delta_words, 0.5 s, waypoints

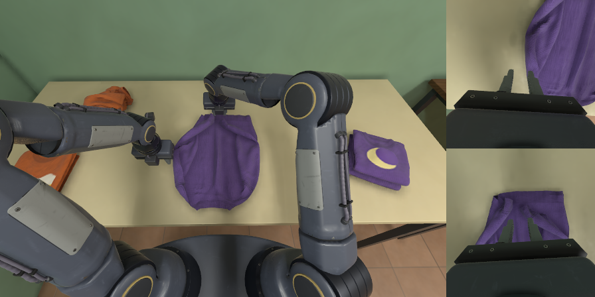R -14 564 582, 0 93 37, 100 0 0, 30. L -208 580 363, 0 98 21, 100 0 0, 30. Base. Head 0 54. Camera 680, 0 81 58, 100 0 0

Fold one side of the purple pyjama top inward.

R left 65 down 8 near 23 tipnear 3 close 3 L right 16 down 13 near 16 tipnear 2 close 3 B500500500
